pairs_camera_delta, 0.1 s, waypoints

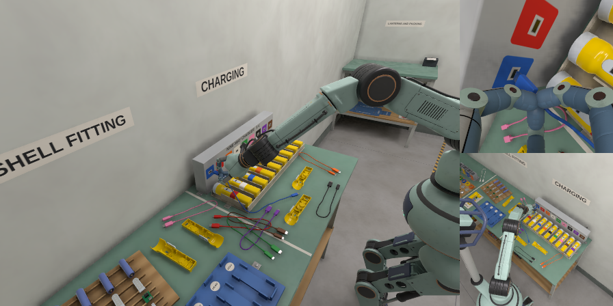R -36 84 945, -57 38 72, 55 84 -1, 0, tips 0 -6 132, 8 3 134, -7 4 133. Base. Camera 679, -4 -85 -53

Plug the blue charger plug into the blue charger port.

position x=-9 y=+4 z=+5 rotation rx=+0.0 ry=+0.0 rz=+0.1 thumb thumb_x=+0 thumb_y=+6 thumb_z=-4 index index_x=-11 index_y=-6 index_z=-9 middle middle_x=+11 middle_y=-6 middle_z=-8 | base forward=+0 left=+0 turn_left=+0.0
